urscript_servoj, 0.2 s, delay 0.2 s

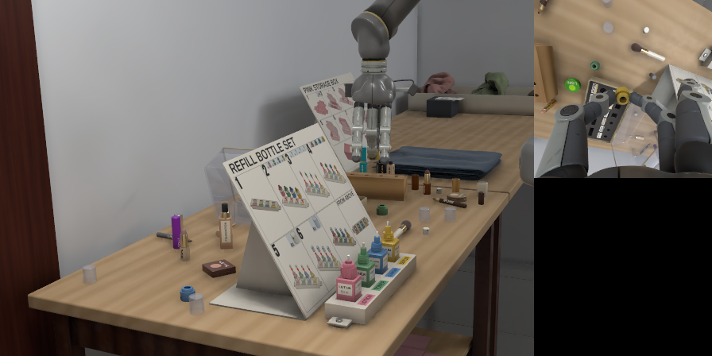R joints -7 18 -13 118 -5 53 -132, 518 -24 183, 0 4 -100, -28 96 4, 20, tips 0 -23 175, 30 103 174, 0 20 178, -30 108 170. Torso joints 748. Base. Camera -64 1630 543, 45 -86 -24, -89 -46 -3
servoj([-0.1179, 0.3147, -0.2208, 2.0515, -0.0913, 0.9255, -2.3003])
rq_move(221)
set_thumb([0.000, -0.023, 0.175])
set_index([0.030, 0.103, 0.174])
set_middle([0.000, 0.020, 0.178])
set_ring([-0.030, 0.108, 0.170])
set_torso([0.748])
set_base([0.000, 0.000, 0.0000])

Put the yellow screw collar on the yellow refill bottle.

servoj([-0.2238, 0.2311, -0.1041, 2.1614, -0.1474, 0.9004, -2.3580])
rq_move(246)
set_thumb([0.000, -0.005, 0.168])
set_index([0.030, 0.108, 0.170])
set_middle([0.000, -0.008, 0.165])
set_ring([-0.030, 0.107, 0.171])
set_base([0.000, 0.000, -0.0002])
